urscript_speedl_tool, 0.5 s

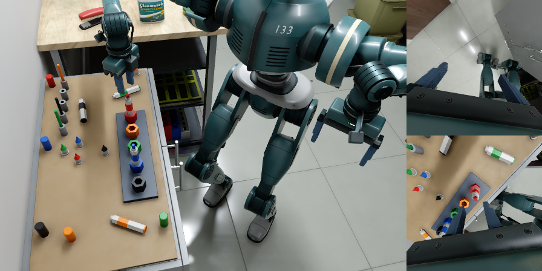R -204 758 822, 1 100 0, 44 0 90, 39. L 348 662 524, 0 100 0, -83 0 56, 110. Base. Camera 939, 3 77 64, 100 -4 0

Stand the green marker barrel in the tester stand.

speedl(in_tool([0.000, 0.000, 0.000, 0.00, 0.00, 0.00]), a=5) # right
rq_move(166) # right
speedl(in_tool([0.000, 0.000, 0.000, 0.00, 0.00, 0.00]), a=5) # left
rq_move(0) # left
set_base([0.099, 0.122, -0.148])
